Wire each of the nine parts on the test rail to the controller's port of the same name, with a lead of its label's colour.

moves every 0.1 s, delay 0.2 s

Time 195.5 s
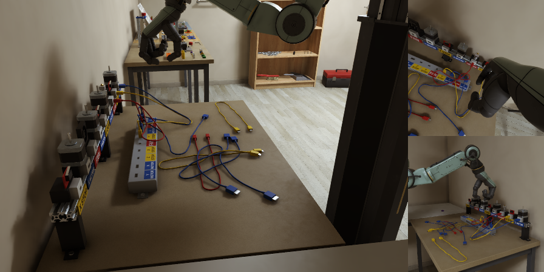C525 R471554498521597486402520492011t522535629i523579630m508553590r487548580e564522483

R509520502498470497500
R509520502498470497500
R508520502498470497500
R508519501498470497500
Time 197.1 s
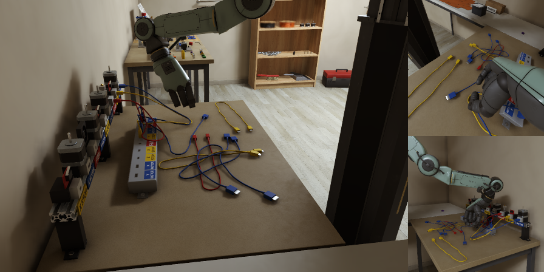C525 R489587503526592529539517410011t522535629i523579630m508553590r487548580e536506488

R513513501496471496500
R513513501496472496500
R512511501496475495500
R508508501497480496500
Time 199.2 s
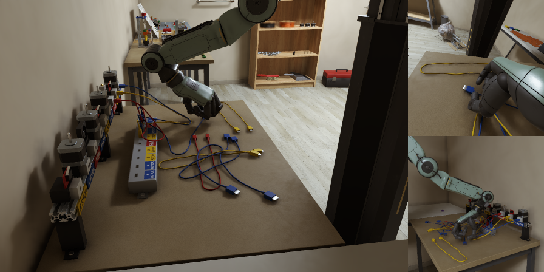C525 R501602512511594532595500468011t522535629i523579630m508553590r487548580e538509482

R499505500
R500502500i500495500
Rt500499500i500495500
Rt501504497i501493496m500500498r500500499
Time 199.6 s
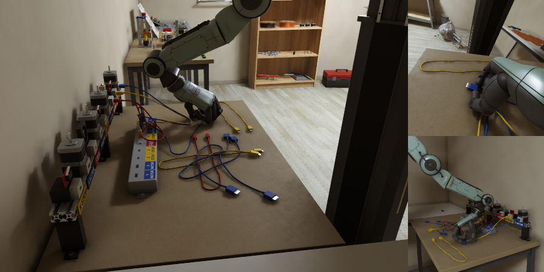C525 R501605513511594532595500468005t522539629i524574631m508553590r487548580e534506484

Rt502513493i503486492m500500496r500500496
Rt502517490i503484490
Rt501512494i502488493m500500496r500500496
Rt501510496i502490495m500500496r500500497
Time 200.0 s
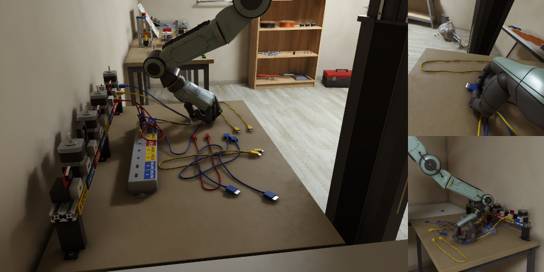C525 R501605513511594532595500469004t522539628i524572630m508553587r487548577e534506484

Rt501509497i502491496m500500496r500500497
Rm500500496r500501497
Rm500500496r500501497
hold
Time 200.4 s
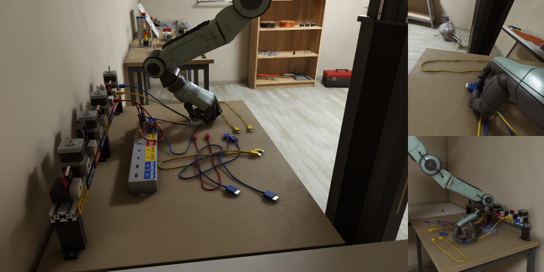C525 R501605513511594532595500468003t522540628i524572630m508553582r487549573e534506484

Rm500500497r500501497
R500499500
R499496501501501501500t501508497m500501498r500501498
R499491501503504502500t501507497i501492496r500502498
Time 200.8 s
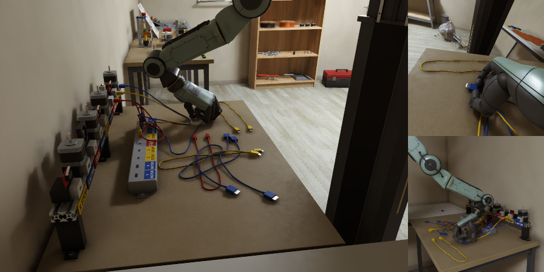C525 R501605513511594532595500468003t522540628i525572630m508553577r487550569e534506484

R498486502506508503500
R497482503509512505500
R496482505512517507500
R495482506514521509500t501509497i502491496
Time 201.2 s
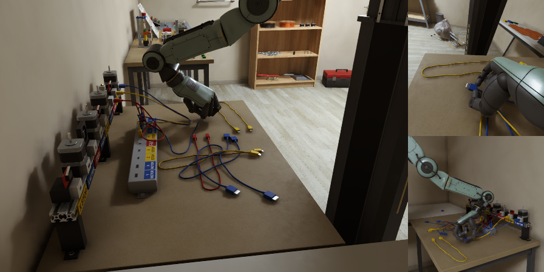C525 R500600514510592537592506460004t522540628i524572630m508554576r487552567e538509483

R495483506515523510500t501510496i502489495
R497485506516524511500t501512495i502488494
R497485506515524511500t502513494i502486493
R498484506514525511500t502515493i503485492
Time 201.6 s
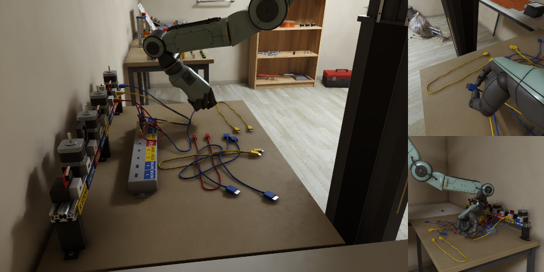C525 R498592517512584553572529437004t522540628i524571631m508554576r487552567e545513483

R498484506514525511500
R500484506514525510500
R500483506513525511500
R500483506513525511500
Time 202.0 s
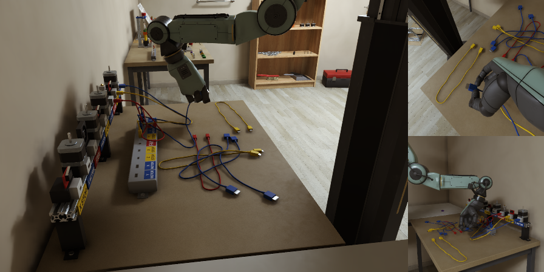C525 R498585520521574564538554425003t522540628i525571631m508554576r487552567e551517482

R500483506513526511500
R500483506513525511500
R500484506514525511500
R499484505513525511500
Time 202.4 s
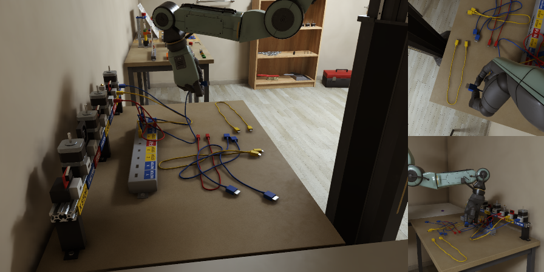C525 R499577523535566566497572430003t522540628i526571631m508554576r487552567e556519482

R497486500511525511500
R493487495510526512500
R488491488508526514500
R485494483506526515500
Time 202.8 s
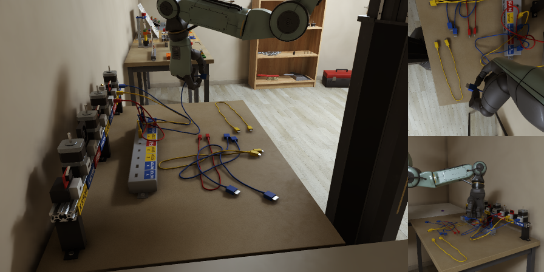C525 R498570523550562561461579453003t522540628i526571631m508554576r487552567e559520481

R484495480505526515500
R484495479504525516500
R484495478504525516500
R485496480504524515500
